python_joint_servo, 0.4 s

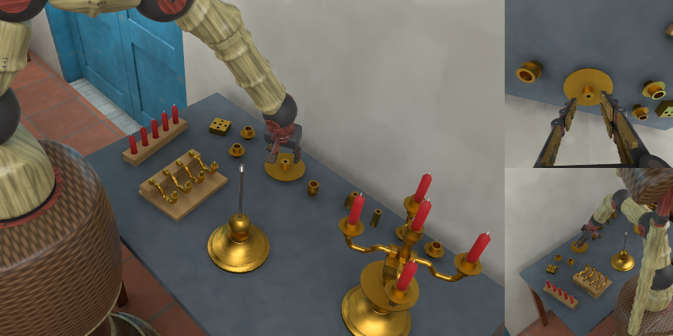R joints 13 27 63 58 58 21 -96, 710 -67 800, 39 23 -89, -50 87 0, 48. Torso joints 290. Base. Camera -22 -741 1700, 48 53 -70, 77 -64 4
arm.servo_j([0.225, 0.479, 1.094, 1.006, 1.013, 0.373, -1.669])
arm.gripper.move(0.048)
torso.move(0.290)
base.move(0.000, 0.000, 0.000)

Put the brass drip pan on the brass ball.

arm.servo_j([0.225, 0.514, 1.112, 0.963, 1.034, 0.369, -1.693])
arm.gripper.move(0.008)
